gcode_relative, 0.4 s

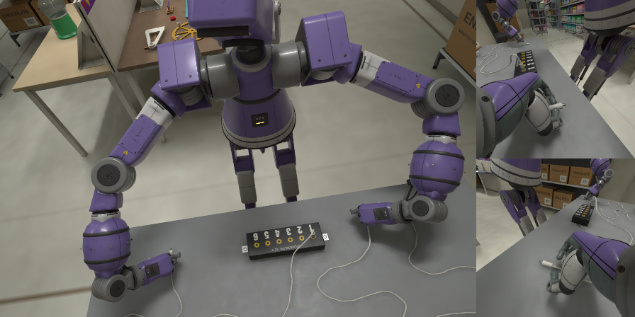R 355 -378 28, -45 -9 -89, -19 98 0, 16, tips 17 25 107, 17 69 108, 6 44 74, -10 40 66. L 288 285 25, -45 2 -89, 3 100 0, 1, tips 18 -34 106, 19 -56 108, 6 -44 63, -10 -43 56. Base. Camera 736 -30 941, -64 -6 -77, 9 98 -15

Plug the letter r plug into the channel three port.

T1 G91 G1 X0.0 Y0.0 Z0.0 A0.0 B0.0 C0.0 S16.0
T2 G91 G1 X32.6 Y-11.1 Z54.3 A0.7 B-4.2 C1.0 S0.0
